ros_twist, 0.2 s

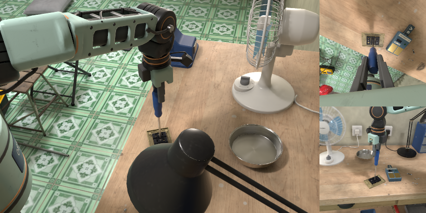R 558 -204 183, 0 0 -100, -9 -100 0, 19. Camera 269 -782 775, 32 65 -69, 87 -49 -5

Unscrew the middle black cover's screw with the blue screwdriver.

twist: {linear: {x: -0.003, y: -0.004, z: 0.025}, angular: {x: 0.02, y: 0.01, z: -0.20}}
gripper: {position: 0.000}
